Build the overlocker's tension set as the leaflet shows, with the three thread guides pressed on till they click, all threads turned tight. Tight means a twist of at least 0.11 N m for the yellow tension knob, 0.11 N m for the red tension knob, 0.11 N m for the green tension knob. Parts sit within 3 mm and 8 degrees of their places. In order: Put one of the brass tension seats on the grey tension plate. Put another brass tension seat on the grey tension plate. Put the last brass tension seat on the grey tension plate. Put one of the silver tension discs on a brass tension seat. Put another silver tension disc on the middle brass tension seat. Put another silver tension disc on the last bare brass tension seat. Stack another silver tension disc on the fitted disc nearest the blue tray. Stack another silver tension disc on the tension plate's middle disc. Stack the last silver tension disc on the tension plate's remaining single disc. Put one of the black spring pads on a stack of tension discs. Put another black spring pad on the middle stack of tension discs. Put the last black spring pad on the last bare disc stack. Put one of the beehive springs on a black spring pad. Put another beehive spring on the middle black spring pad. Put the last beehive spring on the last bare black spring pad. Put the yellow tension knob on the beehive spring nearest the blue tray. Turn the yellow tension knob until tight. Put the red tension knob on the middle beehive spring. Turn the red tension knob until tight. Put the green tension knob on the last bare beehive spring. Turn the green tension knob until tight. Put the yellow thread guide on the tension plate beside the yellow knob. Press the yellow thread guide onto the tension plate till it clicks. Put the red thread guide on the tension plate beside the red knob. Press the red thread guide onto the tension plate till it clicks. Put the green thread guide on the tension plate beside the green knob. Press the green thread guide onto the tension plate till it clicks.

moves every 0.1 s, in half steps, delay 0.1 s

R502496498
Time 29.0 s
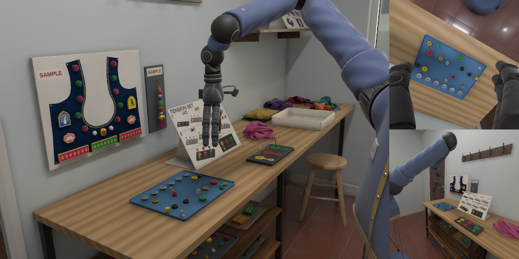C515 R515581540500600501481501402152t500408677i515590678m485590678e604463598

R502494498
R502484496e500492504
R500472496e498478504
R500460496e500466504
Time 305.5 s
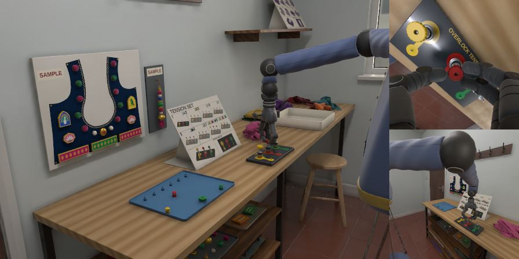C515 R586627652500600500484500599025t500475658i515523661m485523660e686512628

hold
R500496498500496500500
R500496498500464500500
R502496498500428500500
R502496498500410502500e500492502
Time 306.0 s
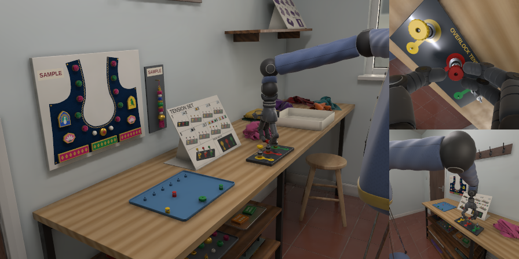C515 R586627652500600500473500596026t500475658i515524660m485524660e686512628

R502496498500406502500
R502496498500406500500
R502498498500406500500e494490502
R500498500502406500500
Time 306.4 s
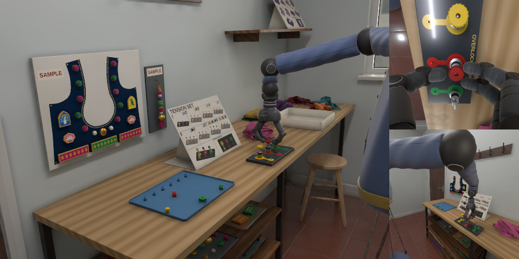C515 R586627652500600500417500556026t500475658i515524660m485524660e686510628

R500496500502406500500
R502496498500406500500
R500494500500408500500e494488502
R500496500500408500500
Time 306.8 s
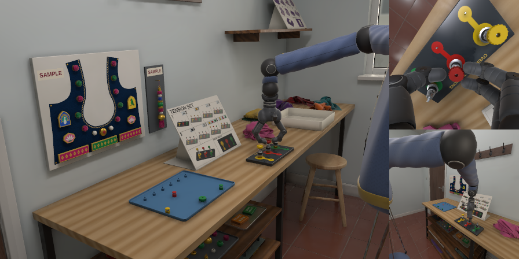C515 R586627653500600500401500487026t500475658i515524660m485524660e686508628

R498496500500406500500
R498498500500406500500
R498496498500406500500e490486501
R498496498502406500500
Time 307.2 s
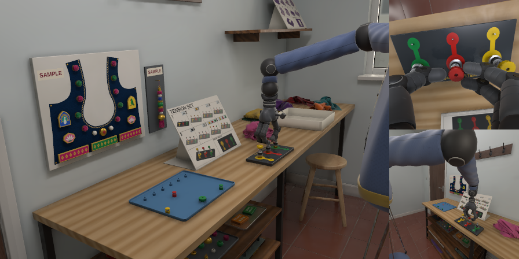C515 R586627653500600500433500426026t500475658i515524660m485524660e685506628

R496494498502406500500
R498496498500408500500
R498496498500408500500e488490501
R498496498500406500500
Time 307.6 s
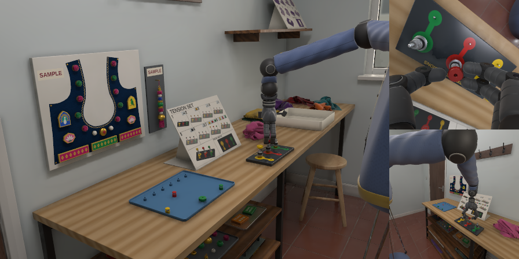C515 R586627653500600500498500400026t500475658i515524660m485524660e684503628

R498496496500406500500
R498498494500404500500e492486499
R498496496500402500500
R500494496500402500500
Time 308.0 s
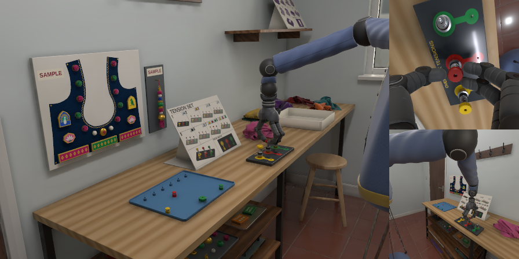C515 R585627653500600500558500418026t500475658i515524660m485524660e682499628

R498494494500402500500
R498496494500402500500e492484499
R498496496500404502500
R500496494500404500500
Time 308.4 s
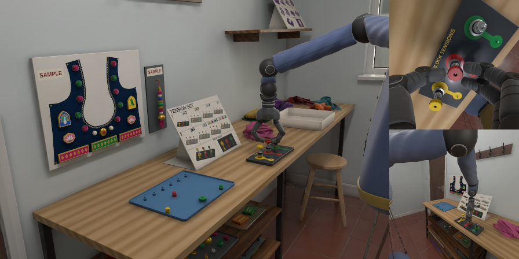C515 R585627653500600500599500489026t500475658i515524660m485524660e680496628

R502496494500402500500e492484499
R502498494500402500500
R502496496500402500500
R502496496500414500500e492486499
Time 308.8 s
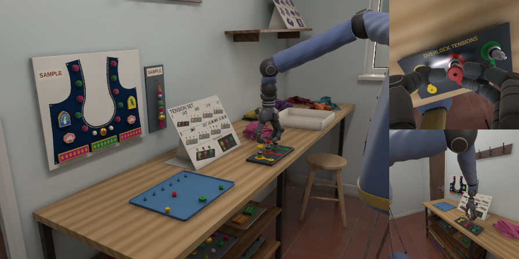C515 R585627652500600500581500559026t500475658i515524660m485524660e679492628

R500496496500452500500
hold
hold
hold
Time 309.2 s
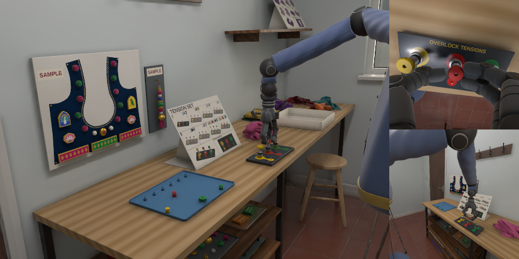C515 R585627652500600500551500586026t500475658i515524660m485524660e678490627

Rt500506500i500495500m500495500
hold
Rm500495500
Rt500498500i500500501m500495500
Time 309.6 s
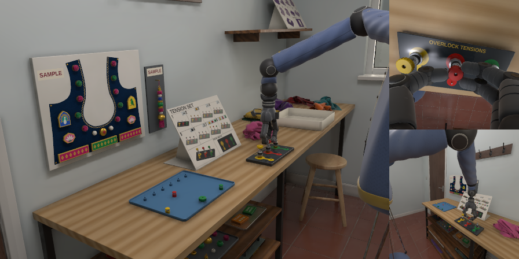C515 R585627652500600500551500586019t500479658i515521660m485520660e678490627

Rt500499500i500499500m500499500
Rt500502499i500497499m500499499
Rm500499498
Rt500502499i500498499m500499499
R500496498502512500500m500498499
R500496498502550500500t500502499i500498499
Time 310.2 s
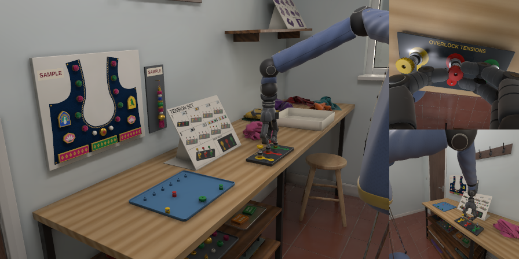C515 R585627652500600500552500585018t500479658i515520660m485519660e678490627

R500496498500582500500
R500496500500596500500i500497499e504520502
R498496500500598500500t500503498i500497498m500498499
R500496500502598500500t500504498
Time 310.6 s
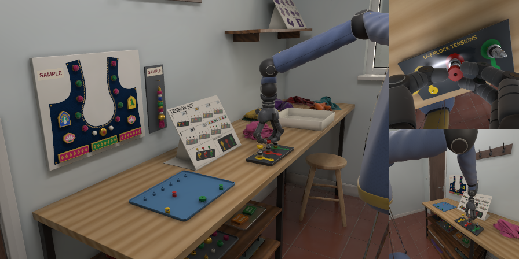C515 R585627652500600500592500539017t500479658i515519660m485518659e679493628

R500496500502598500500m500497499e502520502
R500496500500598500500t500505498i500496499m500496499
R502496500500598500500e500516502
R502498500500598500500
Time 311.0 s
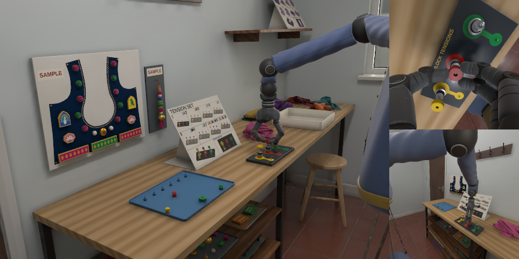C515 R585627653500600500594500466016t500480658i515518659m485518660e681497628

R502498500500596500500
R504496500500596500500m500496498e504516500
R504498498500596500500
R504498498500596500500
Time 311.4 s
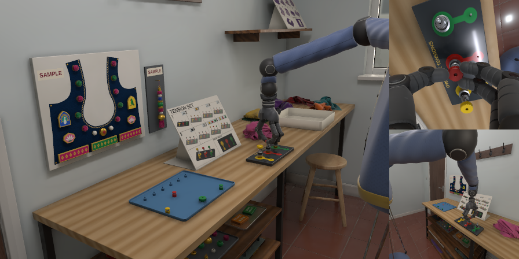C515 R585627653500600500547500412016t500480658i515518660m485518660e682500628

R504498498500594500500e504514500
R504496498500594500500
R504496498500594500500
R504498496500594500500e502514500
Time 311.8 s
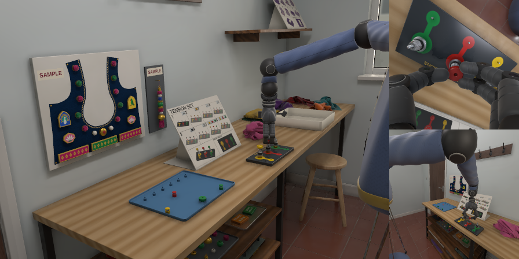C515 R585627653500600500486500401016t500480658i515518660m485518660e684503628

R504498496500594500500
R504496496500594500500
R504498496500592500500
R504498496500592500500
